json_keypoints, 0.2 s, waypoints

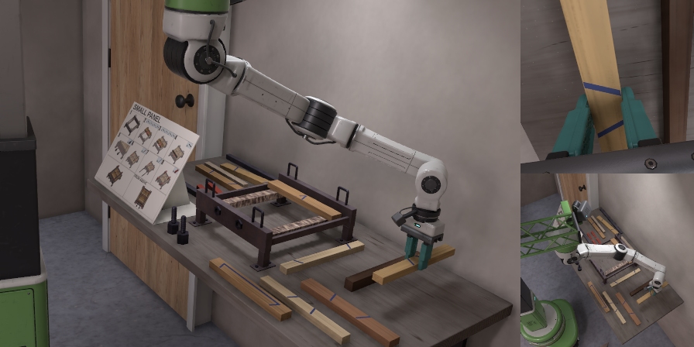R 880 -214 96, 0 0 -100, -28 96 0, 32. Base. Camera -124 -1351 842, 40 85 -35, 91 -40 8
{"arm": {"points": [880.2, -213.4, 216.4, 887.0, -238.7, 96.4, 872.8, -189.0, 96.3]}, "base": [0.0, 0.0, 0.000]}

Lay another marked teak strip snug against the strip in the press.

{"arm": {"points": [854.1, -147.6, 226.4, 854.4, -158.0, 106.4, 853.8, -138.0, 106.3]}, "base": [0.2, -0.1, 0.000]}
